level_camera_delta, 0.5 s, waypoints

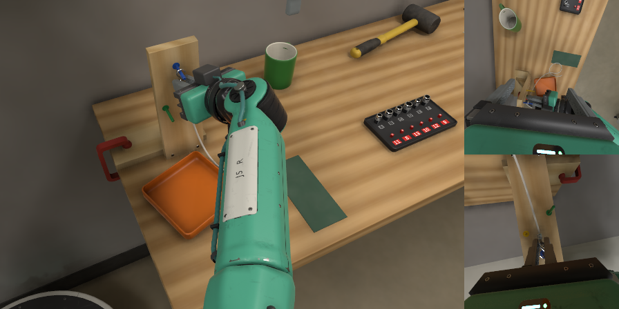R -79 464 562, -57 38 73, -79 -1 -61, 11. L 69 306 606, 0 100 0, 45 0 -89, 110. Camera 681, 1 76 65, 100 -2 0

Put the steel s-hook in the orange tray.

R503496494500500500489 L500500500500500500500
